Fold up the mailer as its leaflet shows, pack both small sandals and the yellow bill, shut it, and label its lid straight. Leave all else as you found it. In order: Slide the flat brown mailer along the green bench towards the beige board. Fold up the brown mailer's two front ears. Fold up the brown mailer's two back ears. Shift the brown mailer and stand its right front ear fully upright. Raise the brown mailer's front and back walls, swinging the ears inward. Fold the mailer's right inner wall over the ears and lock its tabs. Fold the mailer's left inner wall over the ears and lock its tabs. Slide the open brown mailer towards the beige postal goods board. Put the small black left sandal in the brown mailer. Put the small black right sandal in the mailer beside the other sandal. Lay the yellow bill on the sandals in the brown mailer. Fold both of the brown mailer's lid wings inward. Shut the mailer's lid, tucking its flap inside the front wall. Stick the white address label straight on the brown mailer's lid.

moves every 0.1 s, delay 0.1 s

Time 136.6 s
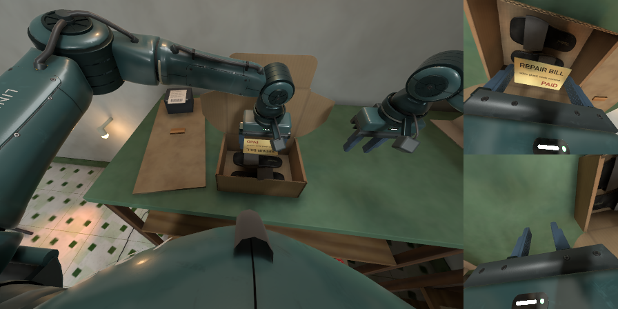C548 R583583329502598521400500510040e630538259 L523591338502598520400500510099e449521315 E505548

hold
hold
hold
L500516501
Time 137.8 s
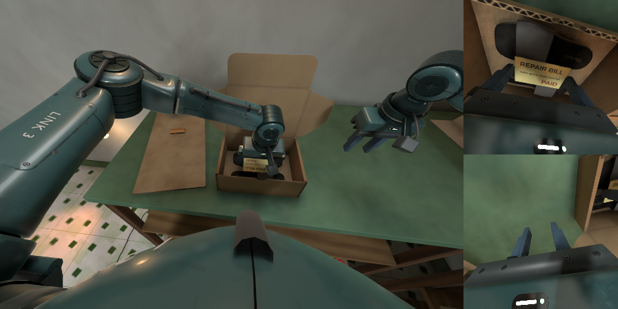C548 R583583329502598521400500510040e630538259 L524613338502598520400500510110e452533317 E505548

hold
hold
hold
L500478500
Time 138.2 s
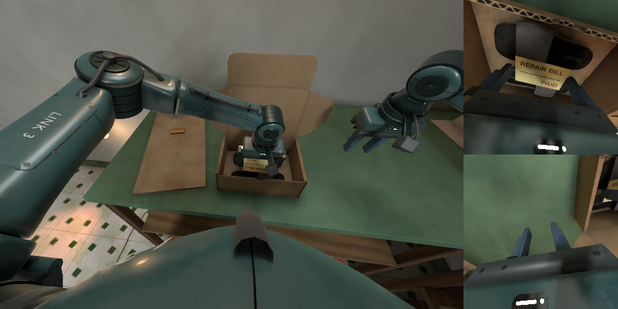C548 R583583329502598521400500510040e630538259 L524613338502598520400500510110e452533317 E505548

R500499501499498500496 L499456500501501500460
R499496507498488499500 L496447500501503499460
R498492515497477498500 L490451501501507498460e477474497
R498491519497471497500 L476461503504516495460e455477495
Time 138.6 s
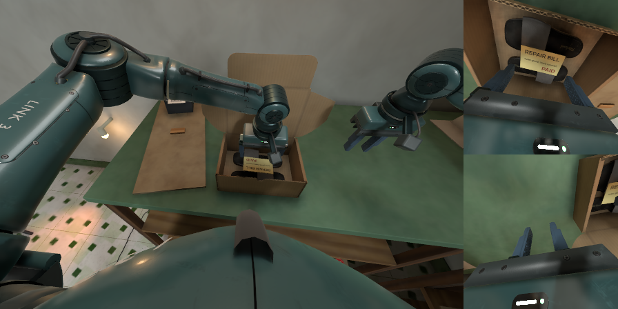C548 R583582329501598520400500507036e629538261 L523601338503598521401500511100e449526316 E505548

R497491518497470498500 L464471503506525492460
R497490518496470498500 L458477502507530491460
R497490518496470497500 L457479503507531491467
R498491518497469497500 L457480503507531490500
